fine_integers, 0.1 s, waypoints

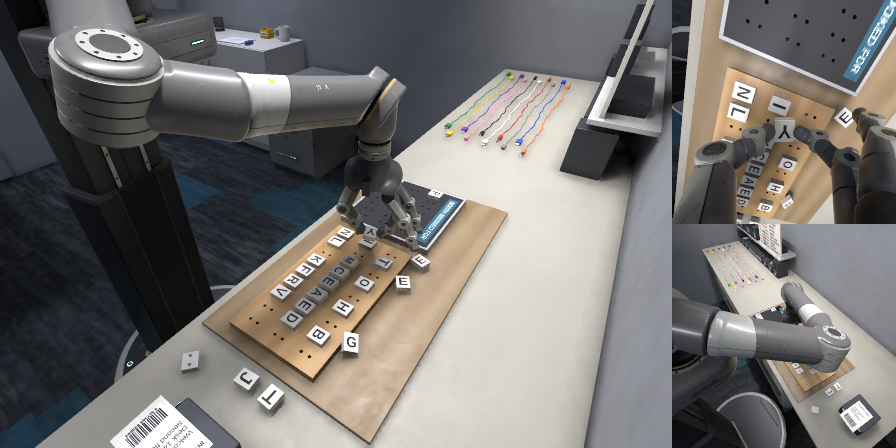R 531 111 876, 0 0 -100, 99 16 0, 23, tips 0 -24 175, 30 97 176, 0 23 178, -30 97 175. Camera 755 -492 1373, -36 71 -60, 90 44 -2
53067,11111,87604,-20311,-23961,-64,2298,0,-2353,17540,3034,9659,17561,0,2275,17762,-3034,9746,17540

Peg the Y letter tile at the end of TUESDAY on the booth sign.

51342,14256,87471,-15956,-27045,-54,858,0,-1871,17391,3034,9459,17667,0,1458,17502,-3034,9487,17618
